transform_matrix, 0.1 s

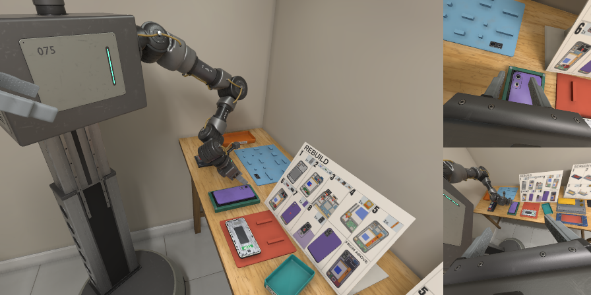R 369 -168 590, 10 81 -57, 99 -14 -3, 110. L 345 441 80, 35 56 -75, 85 -53 0, 51. Base. Camera 805 -266 719, -54 67 -51, 77 64 2
right matrix: 0.107 0.989 0.101 0.369 0.564 -0.144 0.813 -0.168 0.819 -0.030 -0.573 0.590; gripper: 0.110
left matrix: 0.402 0.846 0.350 0.345 0.637 -0.533 0.557 0.441 0.658 -0.001 -0.753 0.080; gripper: 0.051
base: 0.000 0.000 0.000

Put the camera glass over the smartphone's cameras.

right matrix: 0.106 0.989 0.102 0.368 0.564 -0.144 0.813 -0.168 0.819 -0.029 -0.574 0.590
left matrix: 0.399 0.848 0.350 0.345 0.637 -0.531 0.559 0.475 0.659 0.000 -0.752 0.080
